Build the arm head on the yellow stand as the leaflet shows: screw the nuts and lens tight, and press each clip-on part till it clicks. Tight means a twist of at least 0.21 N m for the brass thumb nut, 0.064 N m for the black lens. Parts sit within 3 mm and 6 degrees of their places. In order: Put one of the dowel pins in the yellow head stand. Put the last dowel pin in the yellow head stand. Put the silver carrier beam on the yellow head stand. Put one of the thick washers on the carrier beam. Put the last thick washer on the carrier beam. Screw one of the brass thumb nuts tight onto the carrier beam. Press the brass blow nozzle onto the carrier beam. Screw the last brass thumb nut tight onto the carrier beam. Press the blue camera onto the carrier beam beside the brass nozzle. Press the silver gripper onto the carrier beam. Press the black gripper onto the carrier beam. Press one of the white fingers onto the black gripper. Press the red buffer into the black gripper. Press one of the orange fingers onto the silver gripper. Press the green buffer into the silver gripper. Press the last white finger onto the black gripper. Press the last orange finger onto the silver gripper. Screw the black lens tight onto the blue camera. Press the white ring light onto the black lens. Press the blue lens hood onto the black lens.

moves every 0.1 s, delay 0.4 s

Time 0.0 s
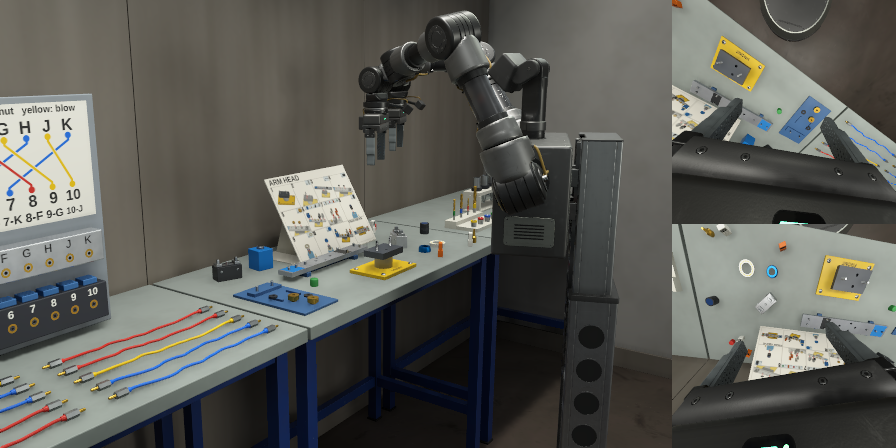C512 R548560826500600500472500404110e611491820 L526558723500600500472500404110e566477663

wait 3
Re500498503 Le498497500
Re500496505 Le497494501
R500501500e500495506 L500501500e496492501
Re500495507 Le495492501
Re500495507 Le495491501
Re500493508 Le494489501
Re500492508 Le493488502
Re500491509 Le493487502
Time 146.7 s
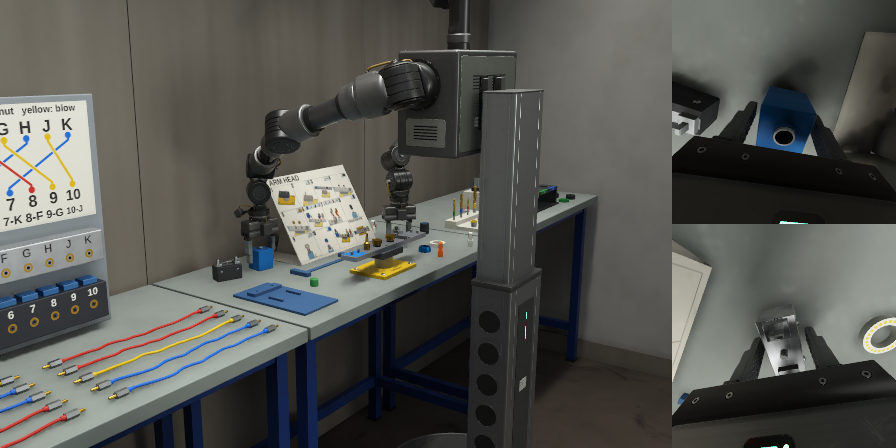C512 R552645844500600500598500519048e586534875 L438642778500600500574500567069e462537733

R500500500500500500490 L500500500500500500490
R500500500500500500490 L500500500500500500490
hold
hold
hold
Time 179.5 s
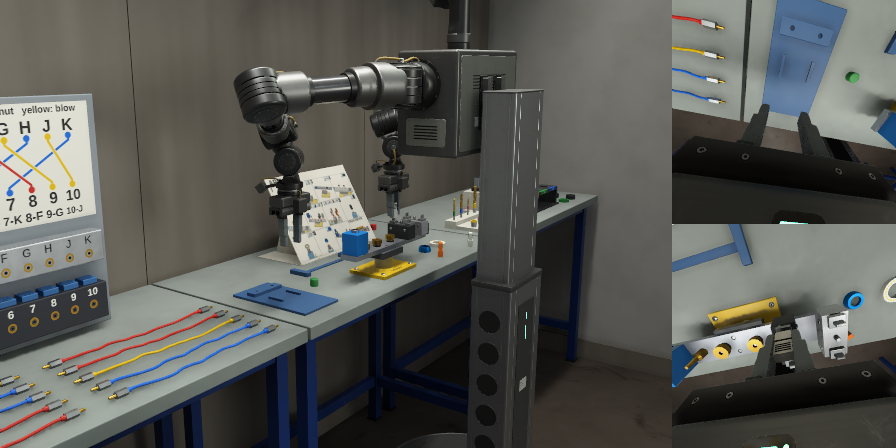C512 R544610793500600500562500579021e542513848 L468606690500600500561500579041e457509638

R500512500
R500512500
R500512500
hold
hold
hold
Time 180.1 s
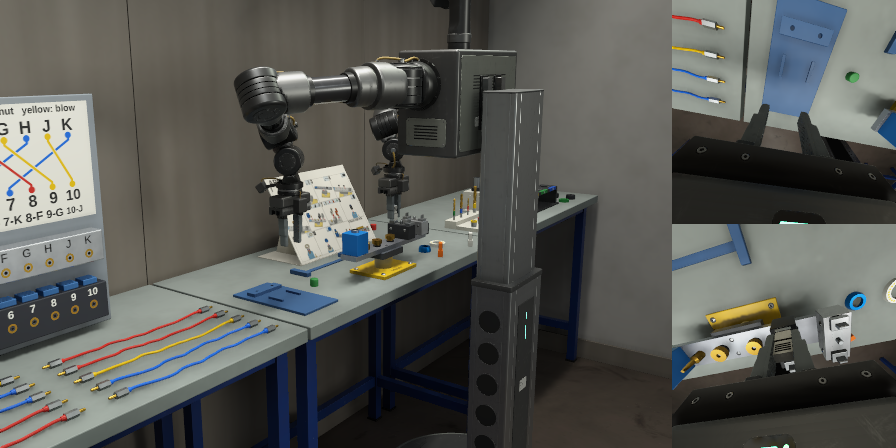C512 R544612793500600500562500579021e543516848 L469606690499600500562500579041e457509638

hold
R500506500
R500500500
R500499500
hold
hold
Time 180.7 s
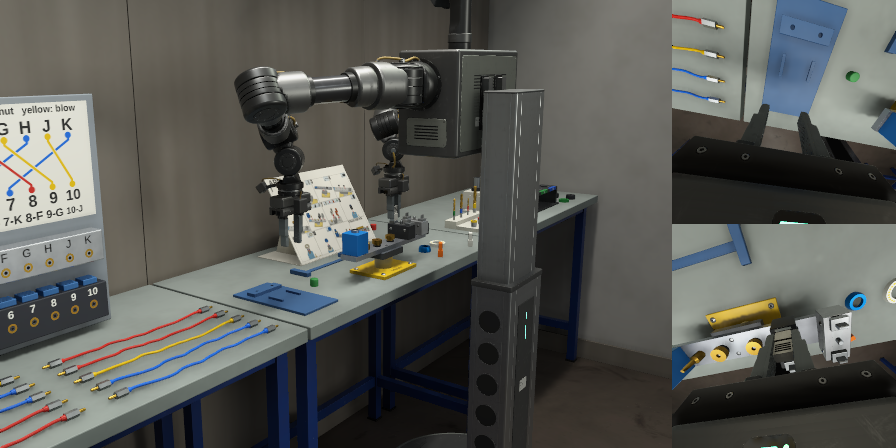C512 R544612793500600500562500579021e543516848 L469606690499600500562500579041e457509638

hold
hold
hold
hold
R500499500500500500513
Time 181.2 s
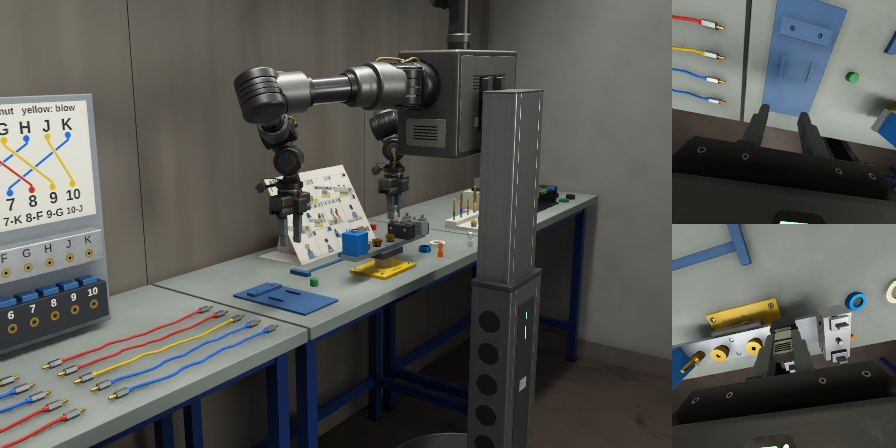C512 R544612793500600500562500579021e543516848 L468606690500600500561500579041e457509638

hold
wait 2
R500500500
hold
R500496500
R501489500
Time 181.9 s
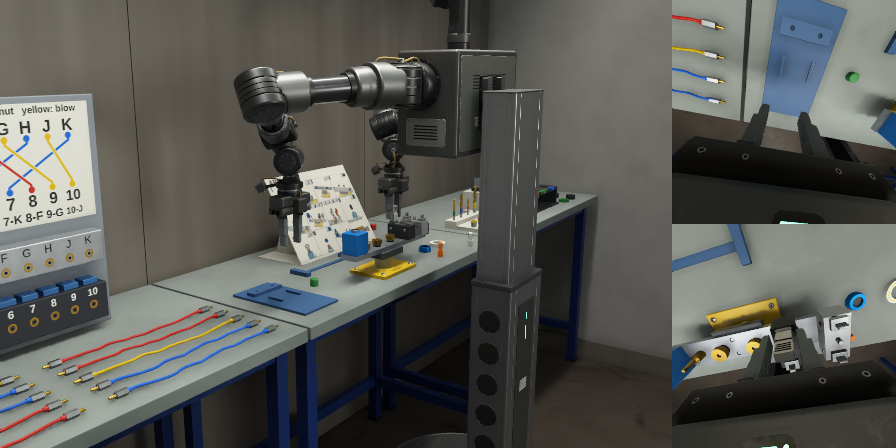C512 R543612793500600500562500579034e543515848 L468606690500600500561500579041e457509638

R501479501e498478500
R500469501e499467500 Le500501499
R503468509
R508476525
R512489539500500500507
R515499549
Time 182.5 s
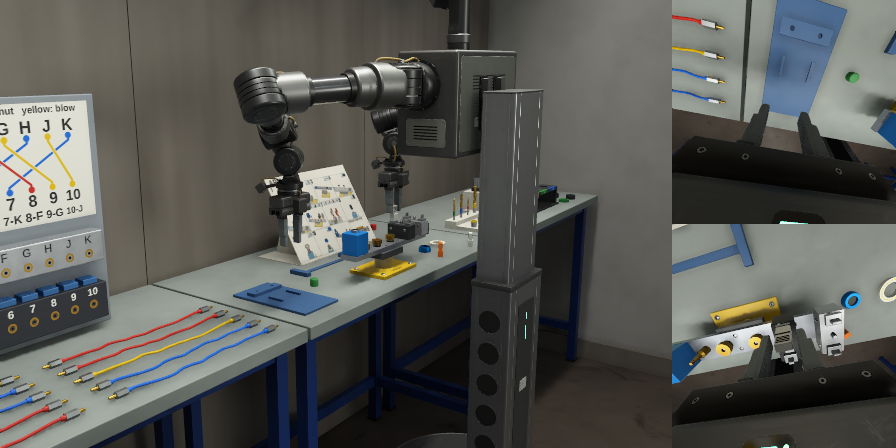C512 R543603794500600500562500579034e542507848 L468606691500600500562500579041e457509638

R516506552
R517508553e556504541
R516508551e557501536
R516507551
R515509549
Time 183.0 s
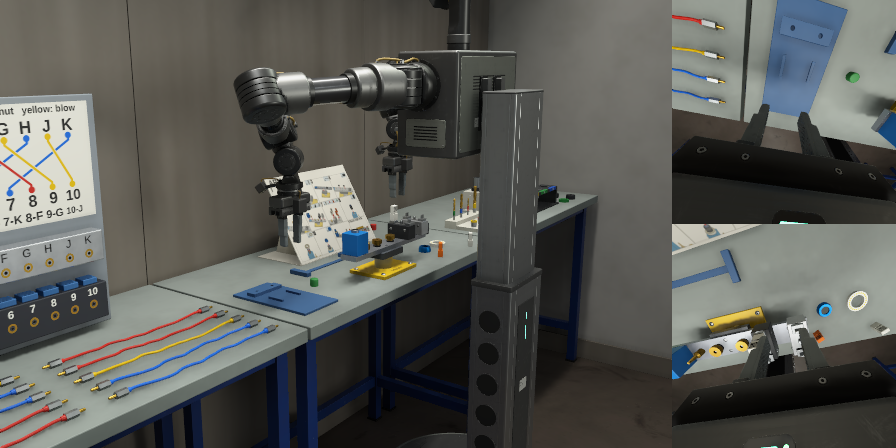C512 R549598814500600500562500579041e561501866 L468606691500600500561500579041e457509638

R516512548
R512512538
R507512524
R502509511
R500504503
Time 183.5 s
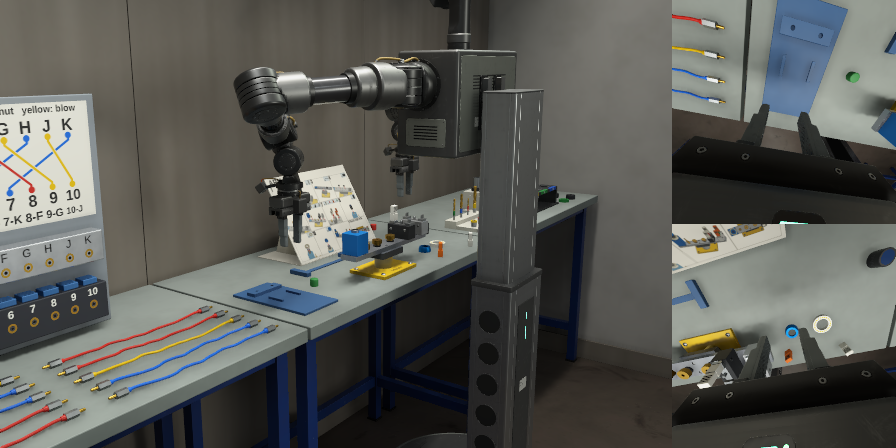C512 R558603840500600500562500579041e591503881 L468606690500600500561500579041e457509638

hold
hold
R501500500
B501500505
B504500518
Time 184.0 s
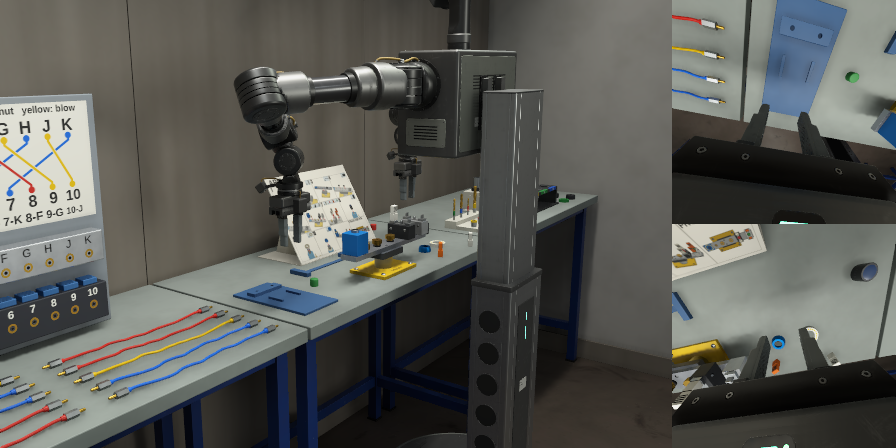C512 R560607847500600500562500579041e598506883 L468606690500600500561500579041e457509638

L500501499 B507500533
R497500499 B508500538
L498501498 B506500530
hold
L502498501
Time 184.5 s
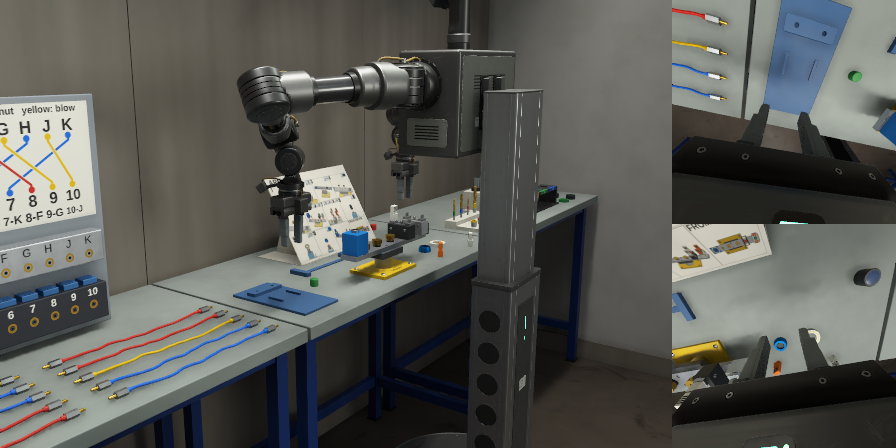C512 R553607846500600500558500582041e589506884 L469606686499600500558500582041e461509632

R505500502
L502499502
hold
hold
hold
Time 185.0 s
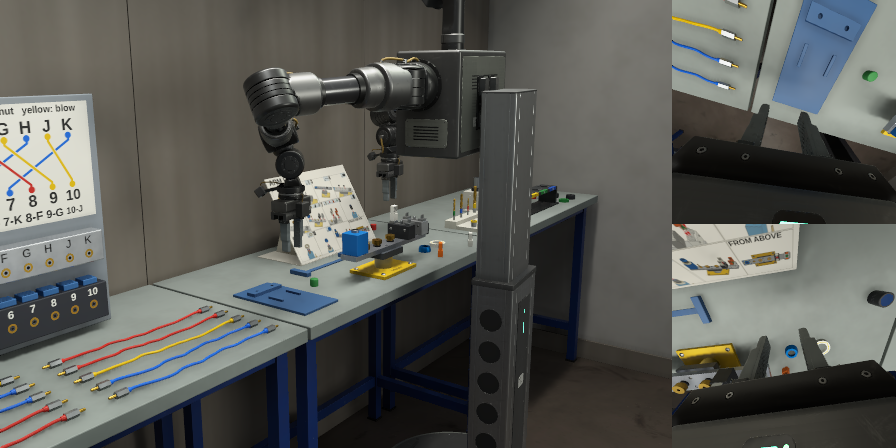C512 R545607844500600500553500585041e579506884 L470606679499600500553500585041e465509626

hold
hold
hold
R499503507
R496506514
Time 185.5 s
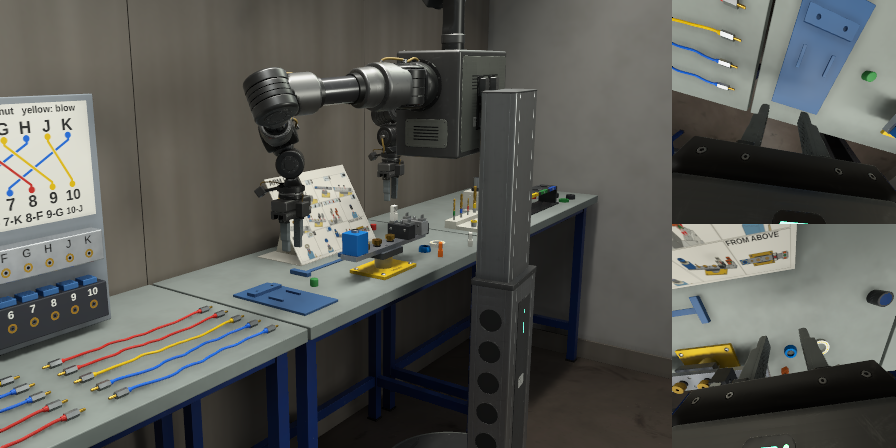C512 R545607844500600500553500585041e579506884 L470607680500600500553500585041e465509626

R494511526
R493516537
R493519545
R492520548
R491520548
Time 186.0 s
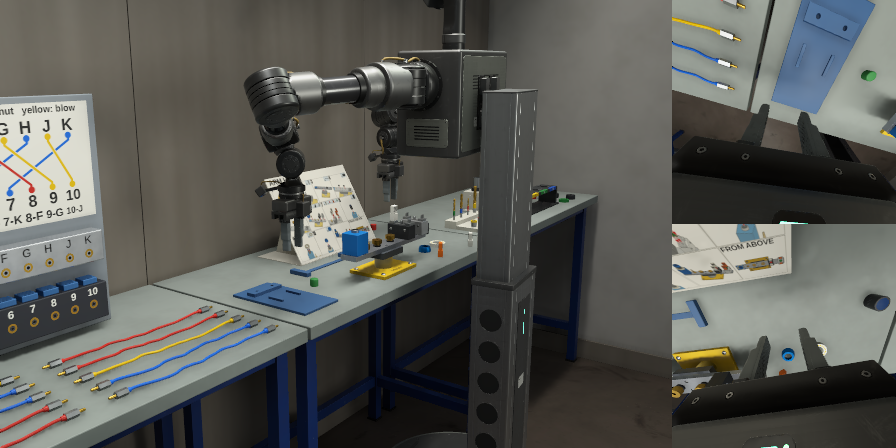C512 R544610852500600500553500585041e582507885 L470607680500600500553500585041e465509626

R490520547
R489520548
R490520547
R491520548
R491521548
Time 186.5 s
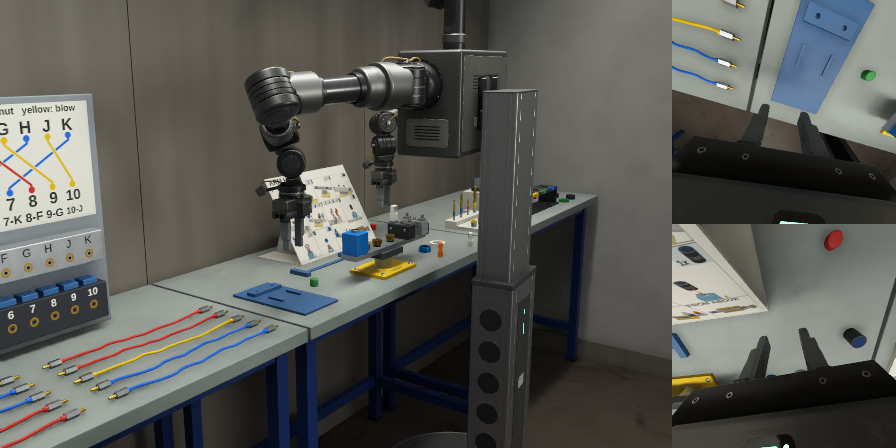C512 R539621878500600500553500584041e587513886 L470606680499600500553500585041e465509626

R491522544
R492522538
R494519525
R497515512
R499508504
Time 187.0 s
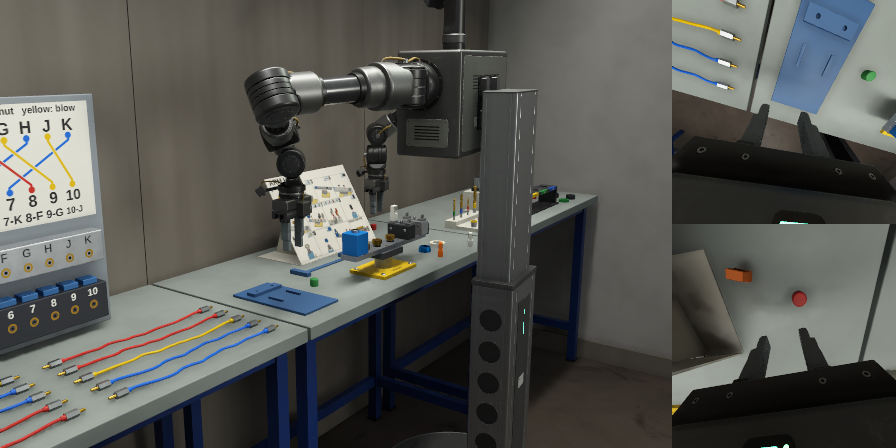C512 R535631900500600499553500585041e579521883 L470606680499600500553500585041e465509626

R500503501
hold
hold
R500505499
R500511499
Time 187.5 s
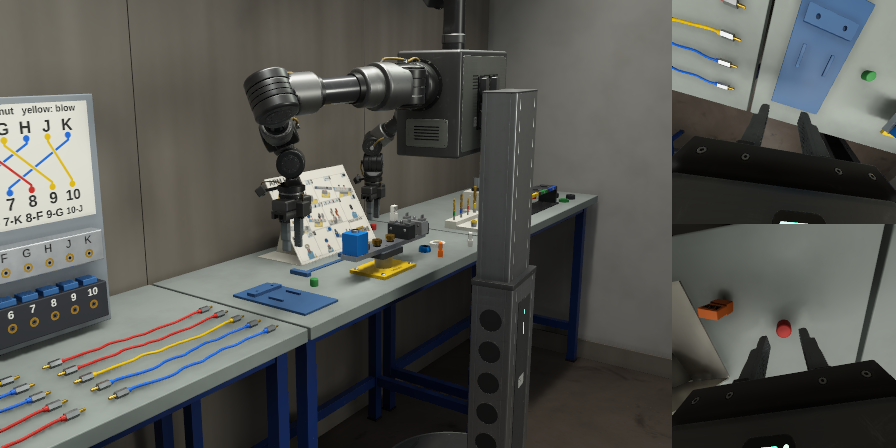C512 R534637907500600500553500585041e573528879 L470606680499600500553500585041e465509626

R500518499
R499521499
R500518500
R500511500
R500505500
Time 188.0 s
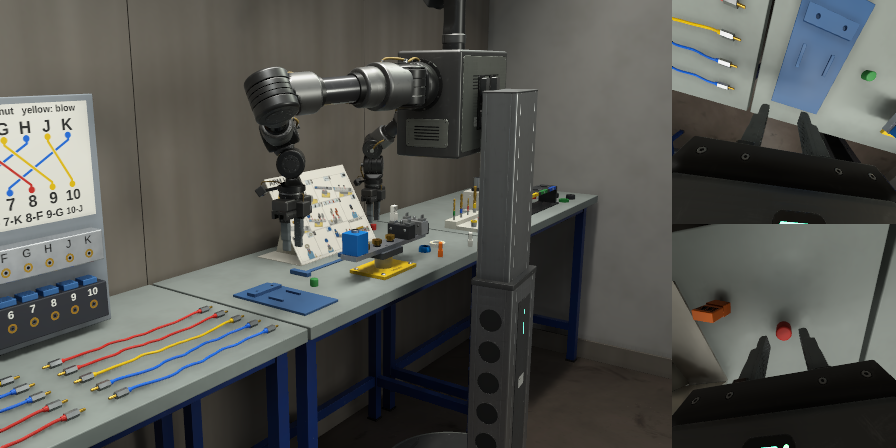C512 R534642907500600500553500585041e572531878 L470606680500600500553500585041e465509626

hold
hold
R500500500500500500460
hold
hold
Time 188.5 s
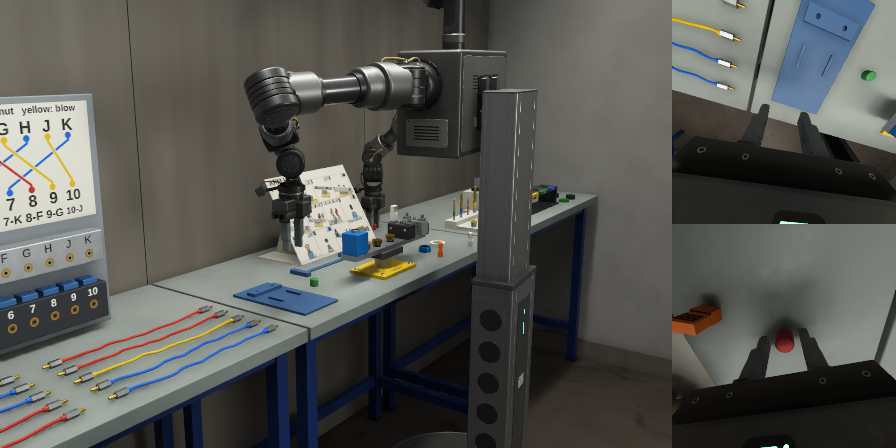C512 R533647907500600500553500585041e569536875 L470606680499600500553500585041e465509626

hold
hold
hold
hold
hold
R501493499
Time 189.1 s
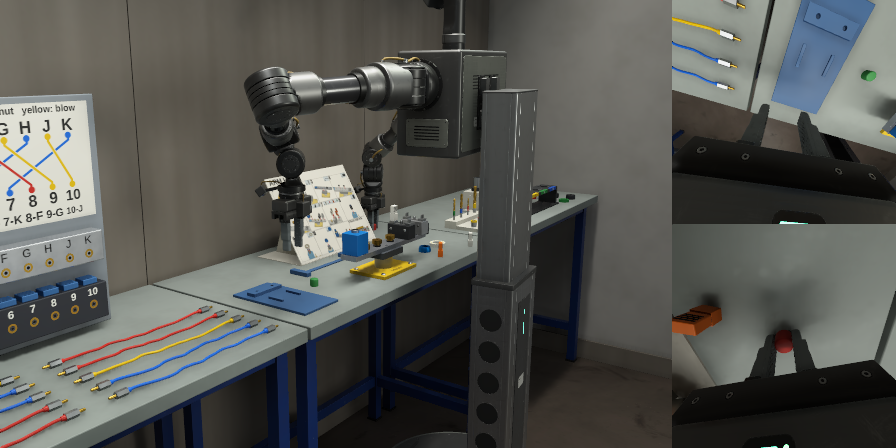C512 R533647907500600500553500584022e569536875 L470606680500600500553500585041e465509626

R501484496
R501473486500501500500
R501466473500502500500
R502465462500502500500
R502468454499503500500
R502473450499504500500
R502477450499504499500
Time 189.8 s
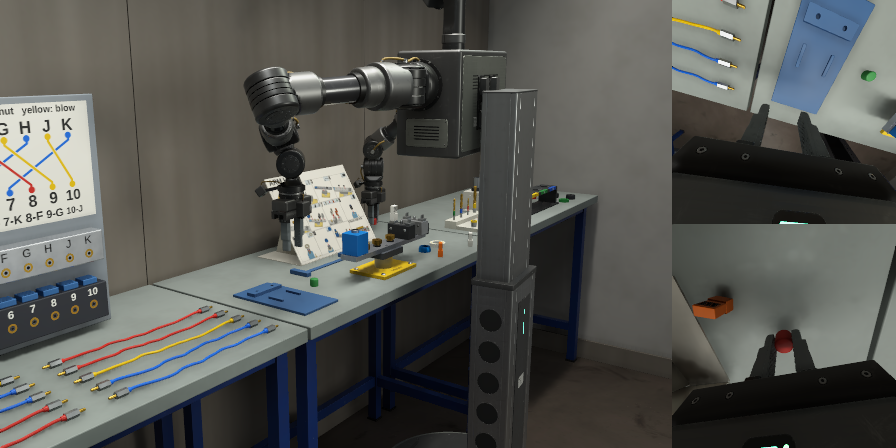C512 R534635900500600501555499584022e576526881 L470606680500600500553500585041e465509626

R502478448499503499500
R502479448499503500500
R503480447499504500500
R503480447499504499500
R503479448500504499500e481491495
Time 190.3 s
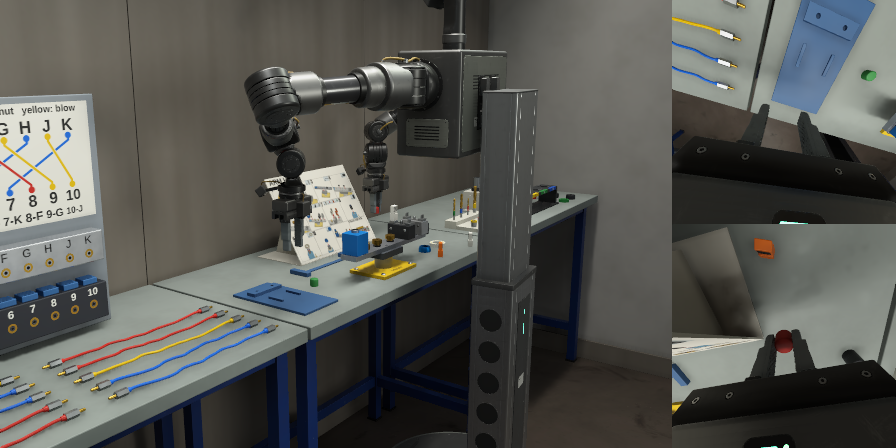C512 R535622873500600501560500580022e583517885 L470606680500600500553500585041e465509626

R503480448500505499500e476491493
R503480447499505500500e473493490
R504480447499505500500e468493486
R504480447500505499500e461490483
R504481447500505499500e453484476
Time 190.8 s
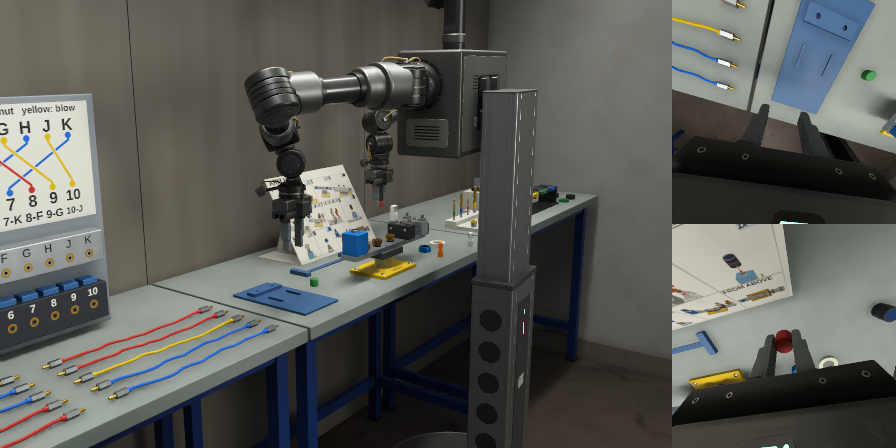C512 R536611846500600501566500575022e576513883 L470607680500600500553500585041e465509626

R505483447499506499500e451481471
R506484447499506499500
R506486446500507500500e448485456
R507488445500508500500e446481448
R510492446500510499500e449485441
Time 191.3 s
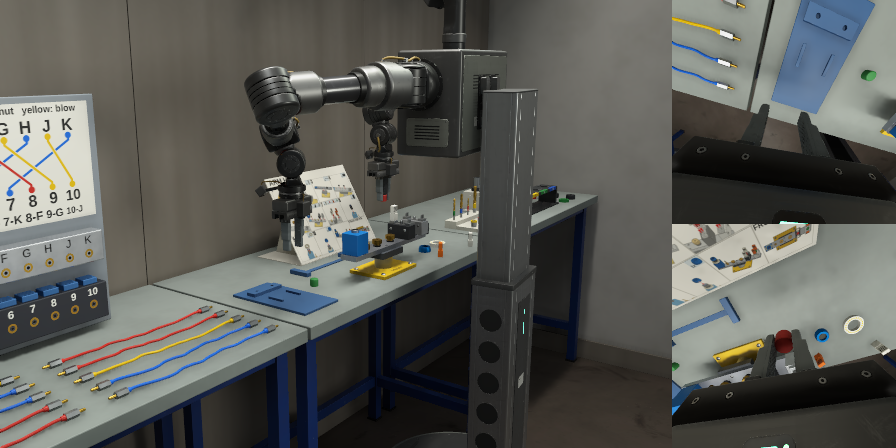C512 R538602821500600500572500569022e555507873 L470607680499600500553500585041e465509626

R511496447500512499500
R516505458499514500500
R518510473499515500500
R516520494500514500500
R514528508500511500500
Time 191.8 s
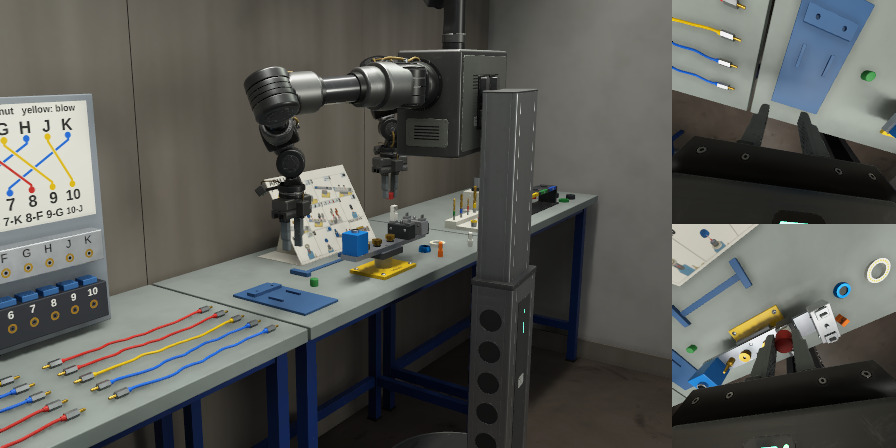C512 R543597790500600501584500554022e528500845 L470607680500600500553500585041e465509626

R509528511499507500500
R504521506
R500511501
hold
hold
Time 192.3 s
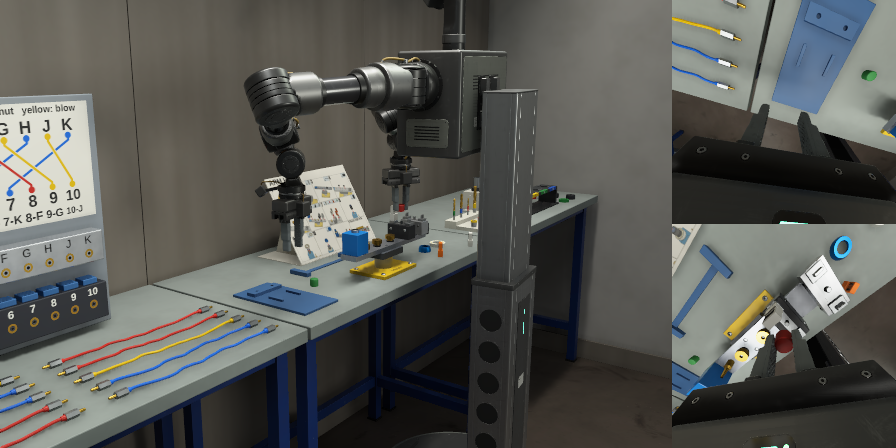C512 R550608789500600500593500537022e525514838 L470606680499600500553500585041e465509626

hold
R500503501
R500506501
R500506501
R500504500
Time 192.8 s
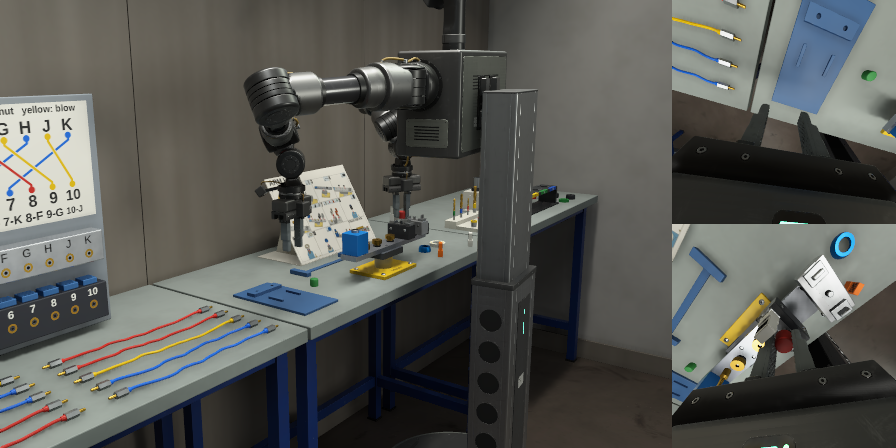C512 R549610788500600500593500537022e526517839 L470607680500600500553500585041e465509626

R500503499
R500503500
R500503500
hold
hold
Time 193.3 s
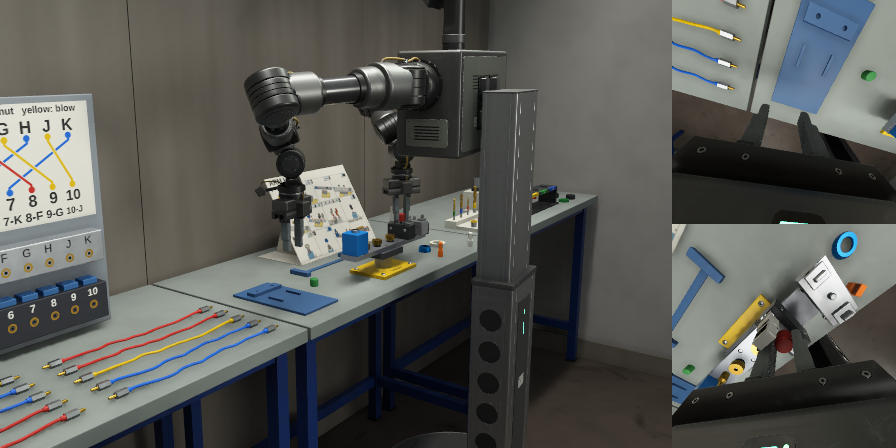C512 R549613789500600500593500537022e527519840 L470606680500600500553500585041e465509626

hold
R500504500
R500508500
R500510500
R500509500
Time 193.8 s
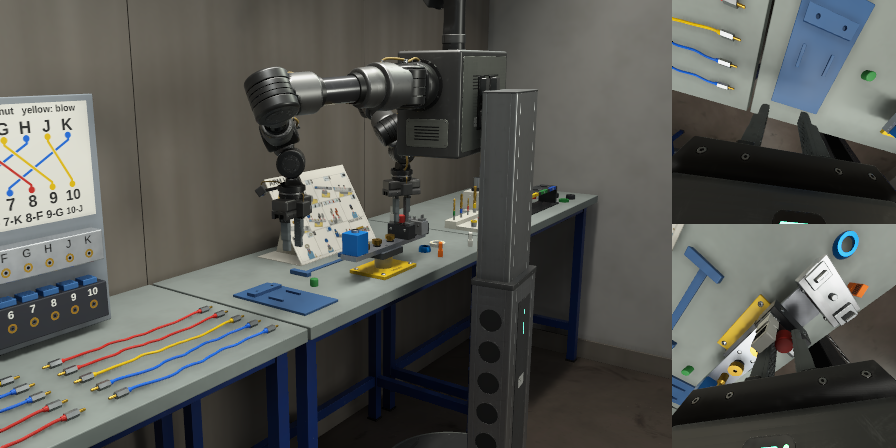C512 R549613789500600500593500537022e527520840 L470606680500600500553500585041e465509626

hold
R500508500500500500500
R500504500
R500500500
R500499500
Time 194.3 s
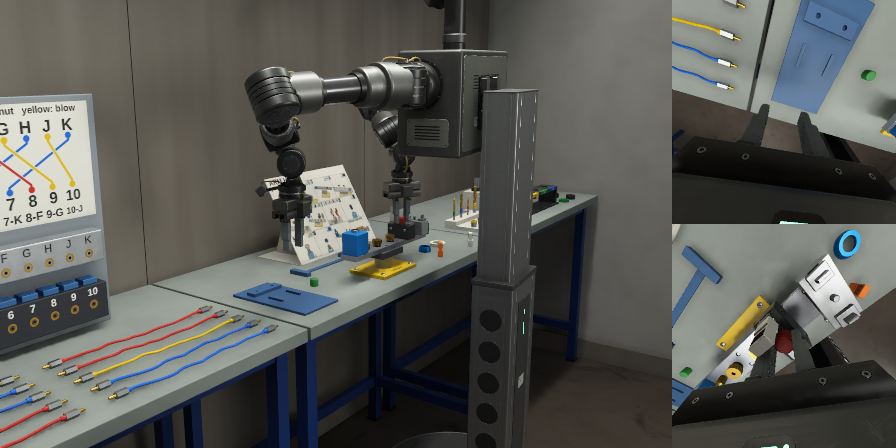C512 R549615789500600500593500537022e528522841 L470606680499600500553500585041e465509626

hold
hold
hold
hold
hold
hold
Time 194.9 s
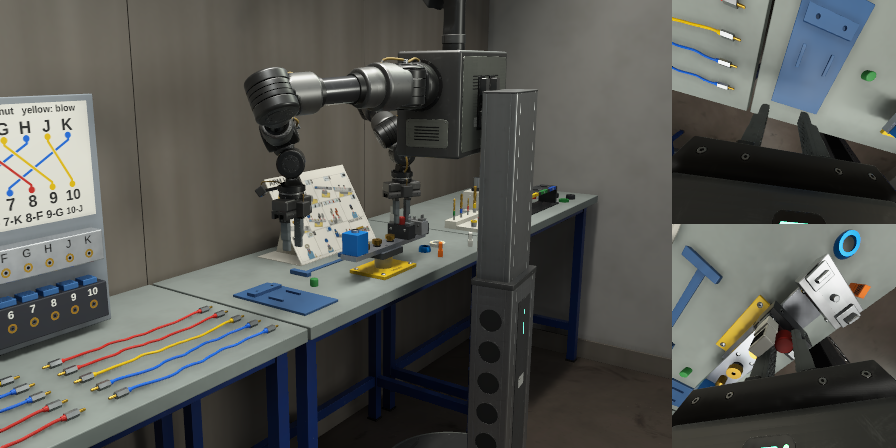C512 R549615789500600500593500537022e527522840 L470606680499600500553500585041e465509626

R500499499500500500514
hold
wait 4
R500496501
R500488501
R500478500
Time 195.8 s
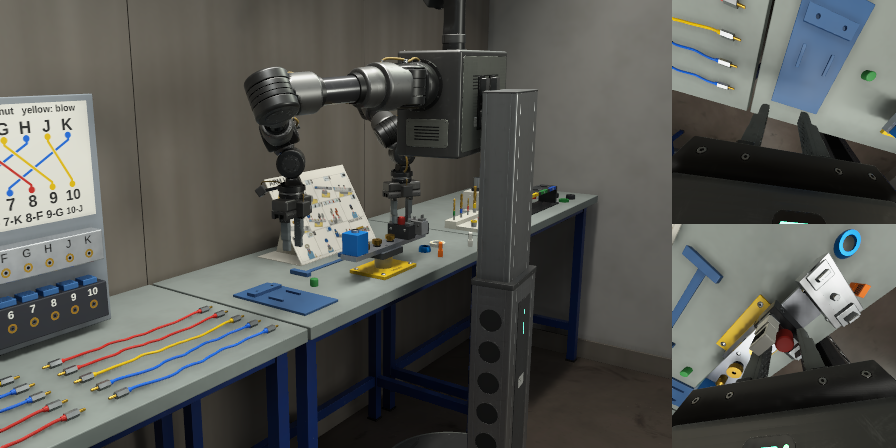C512 R549615789500600500593500537036e527522840 L470606680500600500553500585041e465509626

R500471499e491462491
R500468502e487432477
R496472515500505500500e495411478
R490475528500510501500e511418499
R485475539498514501500e534447540
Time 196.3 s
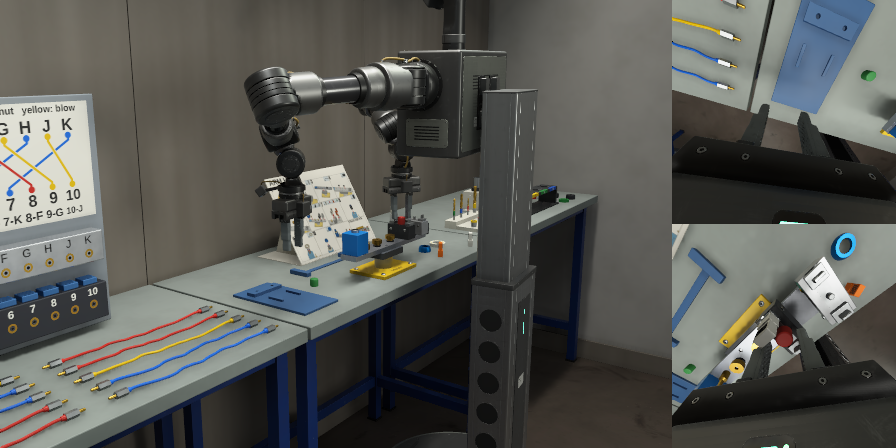C512 R549608789500600500593500537036e525512838 L470606680500600500553500585041e465509626

R483475547497517501500e553473572
R483475552497518502500e565490581
R484475553498518502493e567497569
R483474550499518501500e564494553
R482474547499517501500e560496540
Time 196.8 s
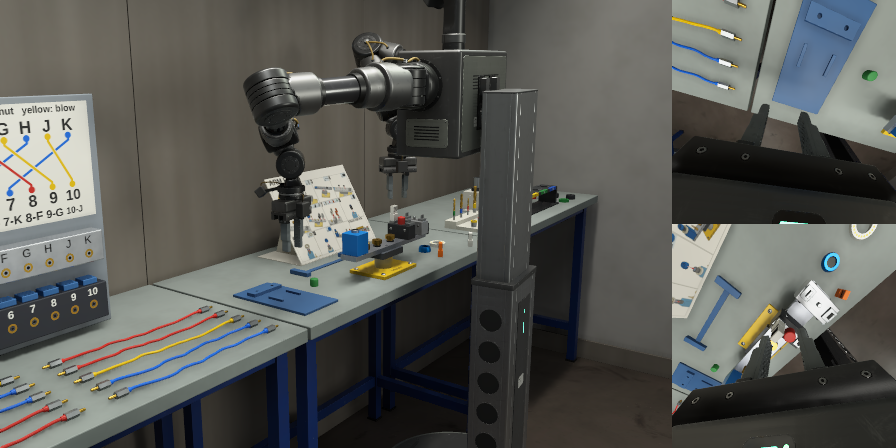C512 R545594801499600499597502522036e535479848 L470607679500600500553500585041e465509626

R482473546499517501500e554495530
R482473549498518501500e548491521
R483475550498518501500
R483476551498518501500
R481478551498518501500
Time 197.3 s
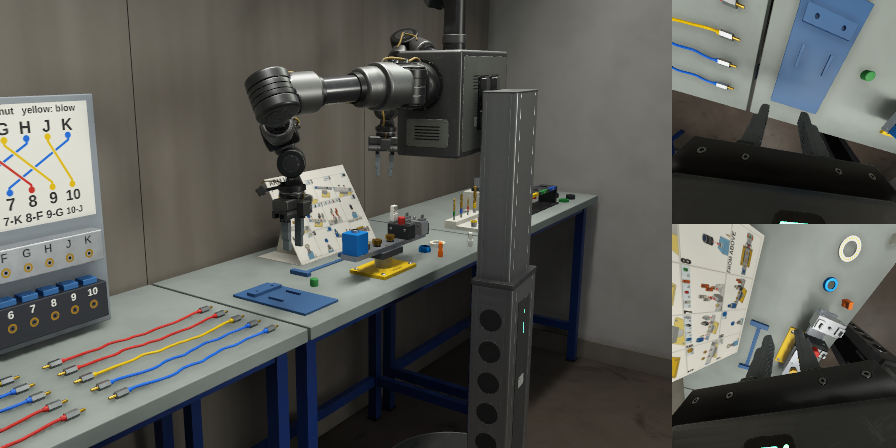C512 R536580828495600496599505490029e569477875 L470606680499600500553500585041e465509626

R481481550498518501500e520506508
R480488552497519501500
R481496553497519501500
R481508553497519501500
R482519551497518501500
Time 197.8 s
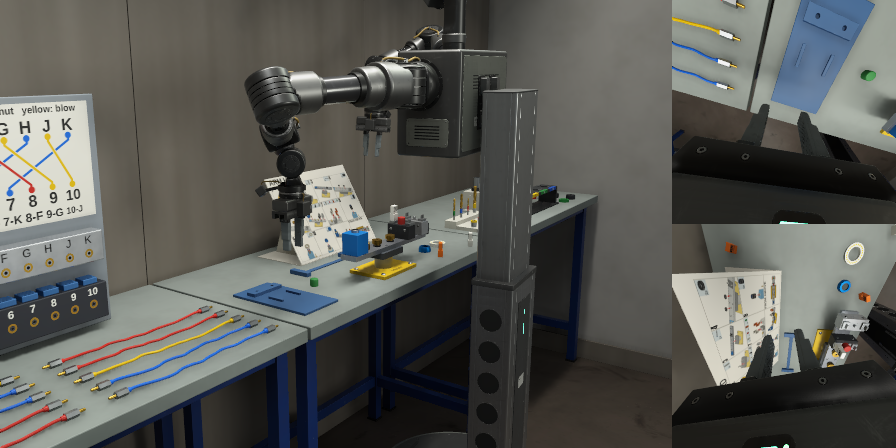C512 R526567855492599494591505458029e585475881 L470606680499600500553500585041e465509626

R484532544498516501500
R486541537499513500500
R489549529499510500500
R491554523499509500500
R493557517500507501500
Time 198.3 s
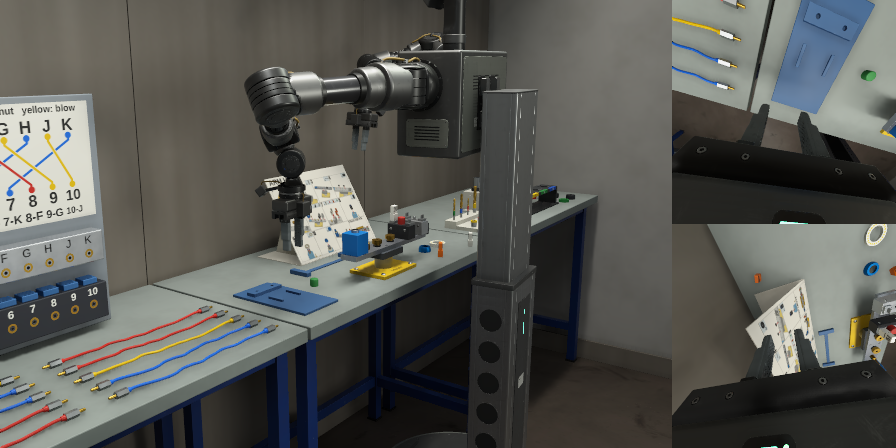C512 R517570882488599490571502430029e583483883 L470606680499600500553500585041e465509626

R495559512500504501500
R497559508500503501500
R497558505
R498558503501501500500
R498554501501501500500
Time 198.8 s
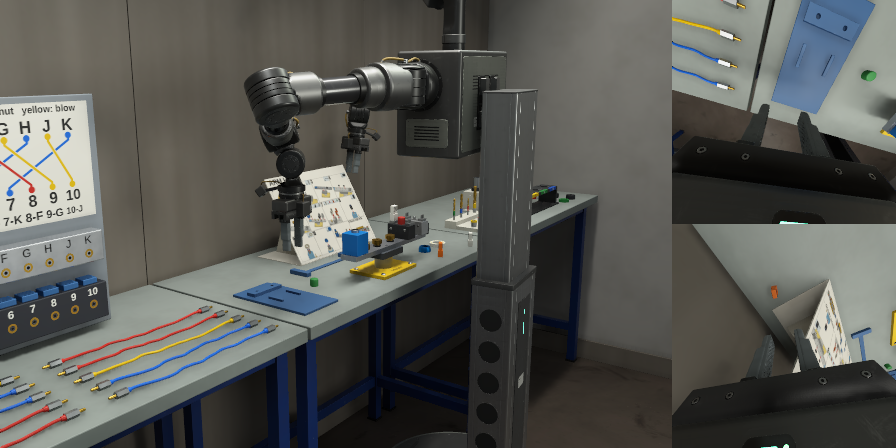C512 R512596895486599490559500419029e574503882 L470606680500600500553500585041e465509626

R499543499
R499528498
R499514498
R499505499
hold
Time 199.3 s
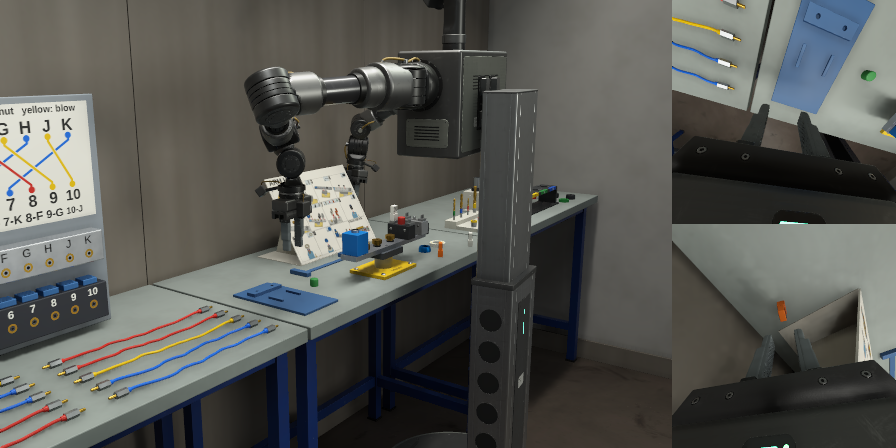C512 R511625898486599490556499417029e566523877 L470606680500600500553500585041e465509626

hold
R501506499500499500500
R501512500
R501520500500499500500
R500524500
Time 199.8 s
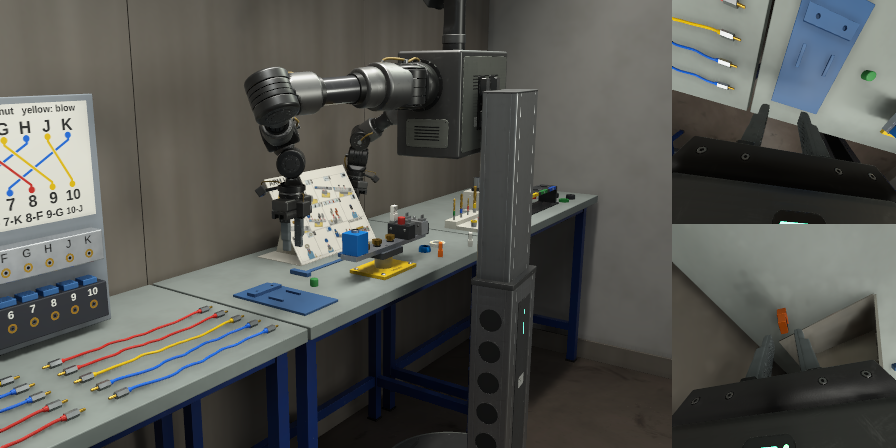C512 R511630898486599491556500417029e565526876 L470606680499600500553500585041e465509626

R500521499
R500513500
R500506500
hold
hold
